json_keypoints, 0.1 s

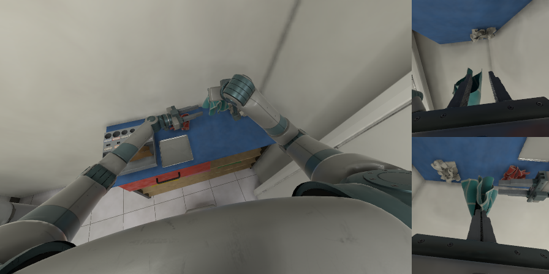R 616 -174 1150, 73 1 -69, 1 100 2, 2. L 684 -92 986, 27 -96 -11, 96 27 0, 45. Base. Head -12 58. Camera 123 -15 1611, 51 -11 -85, -21 -98 0
{"right": {"points": [528.5, -174.6, 1232.0, 615.8, -185.2, 1149.6, 616.0, -162.7, 1150.0]}, "left": {"points": [651.6, 23.2, 999.2, 715.0, -82.9, 986.4, 652.6, -100.4, 986.2]}, "base": [0.0, 0.0, 0.000], "head": [-0.210, 1.014]}

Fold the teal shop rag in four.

{"right": {"points": [528.6, -174.6, 1232.1, 615.8, -186.4, 1149.6, 616.0, -161.6, 1150.0]}, "left": {"points": [657.0, 6.0, 997.9, 720.4, -100.1, 985.1, 658.0, -117.7, 984.9]}, "base": [-0.1, 0.0, 0.000]}
